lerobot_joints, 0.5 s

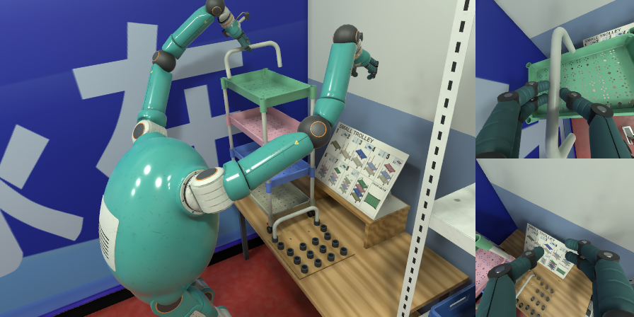R joints 116 43 -24 51 56 -91 88, 722 -183 1315, 71 26 -66, 41 -91 9, 32, tips 0 -25 145, 12 24 146, -12 24 147. L joints 154 68 -87 71 -88 98 -83, 563 275 1392, 64 14 -75, -28 -87 -40, 12, tips 0 15 145, 12 -15 146, -12 -15 146. Torso joints 440. Base. Camera -268 -934 1660, 45 76 -48, 83 -56 -10
{"right_j1.pos": 116.3, "right_j2.pos": 42.9, "right_j3.pos": -23.7, "right_j4.pos": 51.0, "right_j5.pos": 55.9, "right_j6.pos": -90.7, "right_j7.pos": 87.7, "right_grip.pos": 25, "right_thumb_x.pos": 0.0, "right_thumb_y.pos": -25.1, "right_thumb_z.pos": 145.1, "right_index_x.pos": 11.5, "right_index_y.pos": 23.6, "right_index_z.pos": 146.3, "right_middle_x.pos": -11.5, "right_middle_y.pos": 23.7, "right_middle_z.pos": 146.7, "left_j1.pos": 153.9, "left_j2.pos": 68.3, "left_j3.pos": -86.7, "left_j4.pos": 71.5, "left_j5.pos": -87.8, "left_j6.pos": 98.4, "left_j7.pos": -83.2, "left_grip.pos": 10, "left_thumb_x.pos": 0.0, "left_thumb_y.pos": 14.7, "left_thumb_z.pos": 144.8, "left_index_x.pos": 11.5, "left_index_y.pos": -14.5, "left_index_z.pos": 146.0, "left_middle_x.pos": -11.5, "left_middle_y.pos": -14.8, "left_middle_z.pos": 146.3, "t1.pos": 439.9, "forward.pos": 0.0, "left.pos": 0.0, "turn_left.pos": 0.0}

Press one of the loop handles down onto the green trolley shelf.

{"right_j1.pos": 116.3, "right_j2.pos": 42.9, "right_j3.pos": -23.7, "right_j4.pos": 51.0, "right_j5.pos": 55.9, "right_j6.pos": -90.7, "right_j7.pos": 87.6, "right_grip.pos": 25, "right_thumb_x.pos": 0.0, "right_thumb_y.pos": -25.0, "right_thumb_z.pos": 145.0, "right_index_x.pos": 11.5, "right_index_y.pos": 23.0, "right_index_z.pos": 146.1, "right_middle_x.pos": -11.5, "right_middle_y.pos": 23.4, "right_middle_z.pos": 146.6, "left_j1.pos": 150.0, "left_j2.pos": 64.8, "left_j3.pos": -90.5, "left_j4.pos": 48.6, "left_j5.pos": -95.6, "left_j6.pos": 97.4, "left_j7.pos": -100.5, "left_grip.pos": 0, "left_thumb_x.pos": 0.0, "left_thumb_y.pos": 5.1, "left_thumb_z.pos": 141.1, "left_index_x.pos": 11.5, "left_index_y.pos": -7.8, "left_index_z.pos": 143.8, "left_middle_x.pos": -11.5, "left_middle_y.pos": -6.1, "left_middle_z.pos": 143.3, "t1.pos": 439.9, "forward.pos": 0.1, "left.pos": -0.1, "turn_left.pos": 0.0}
